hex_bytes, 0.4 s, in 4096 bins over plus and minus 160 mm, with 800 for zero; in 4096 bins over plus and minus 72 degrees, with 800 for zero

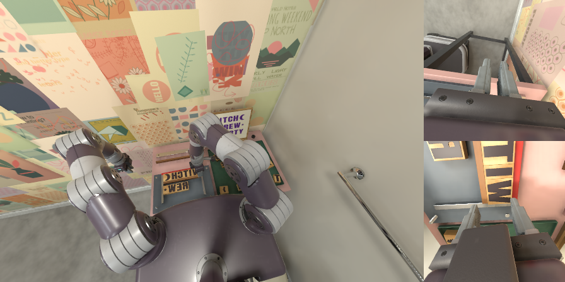R -81 826 362, -1 100 0, -32 0 95, 58. L -502 812 360, 0 100 0, -20 0 98, 17. Base. Head -12 54. Camera 896, 0 81 58, 100 0 0

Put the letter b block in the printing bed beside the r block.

329A677FB7F9800743625800800800800800800D1F800800800800800
